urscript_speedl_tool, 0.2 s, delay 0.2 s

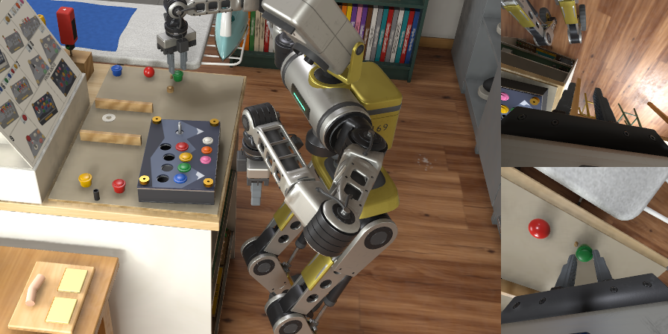R -183 1157 1821, 0 100 0, 81 0 58, 30. L 50 1055 1144, 0 100 0, 2 0 -100, 34. Base. Camera 2071, 2 65 76, 100 -4 0

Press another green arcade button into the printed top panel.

speedl(in_tool([-0.001, 0.000, 0.003, 0.00, 0.00, 0.00]), a=5) # right
rq_move(185) # right
speedl(in_tool([0.000, 0.000, 0.000, 0.00, 0.00, 0.00]), a=5) # left
rq_move(176) # left
set_base([0.000, 0.000, 0.00])
